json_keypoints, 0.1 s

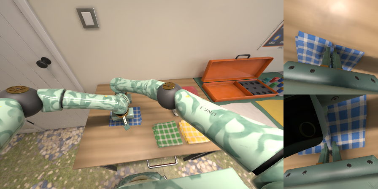R 526 56 800, -9 -1 -100, -1 100 -1, 10. L 437 52 802, 10 0 -100, -2 100 0, 6. Base. Head -8 48. Camera 155 -11 1348, 66 -9 -74, -14 -99 0
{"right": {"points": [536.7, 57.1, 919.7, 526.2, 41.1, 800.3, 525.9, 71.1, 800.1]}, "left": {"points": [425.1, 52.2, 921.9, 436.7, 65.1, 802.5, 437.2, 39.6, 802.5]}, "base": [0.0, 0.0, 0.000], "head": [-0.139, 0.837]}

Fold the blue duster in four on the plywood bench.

{"right": {"points": [536.7, 56.7, 941.8, 525.6, 42.0, 822.5, 525.2, 68.1, 822.2]}, "left": {"points": [425.3, 52.6, 944.5, 436.3, 62.7, 825.0, 436.8, 42.8, 825.0]}, "base": [-0.1, 0.0, 0.000]}
